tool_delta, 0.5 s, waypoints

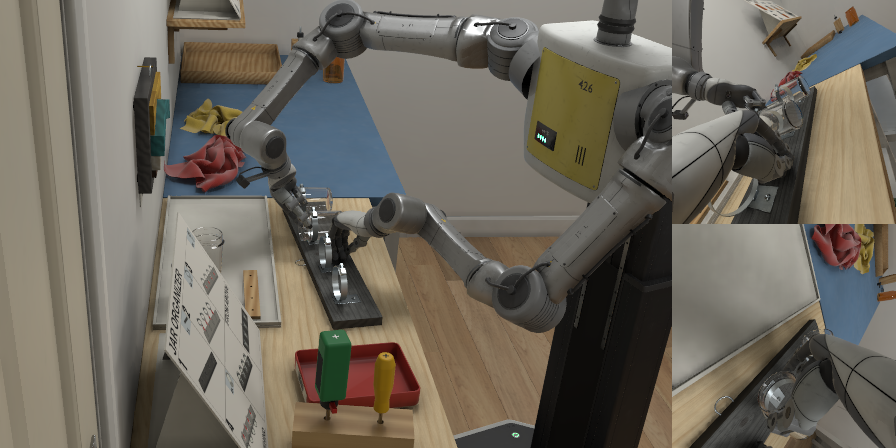R -25 902 1750, 59 77 -24, -18 42 89, 39, tips 12 12 134, 17 86 135, 7 49 68, -11 47 60. L 76 935 1680, -19 96 19, 67 27 -69, 0, tips 19 -55 131, 24 -62 136, 6 -48 131, -11 -55 131. Camera 968, 3 46 89, 100 -6 0

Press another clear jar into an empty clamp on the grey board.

R494501504500499500485t499532494i502470493m500500500r500499500 L499502504499500500501t502480490i498520492m500501499
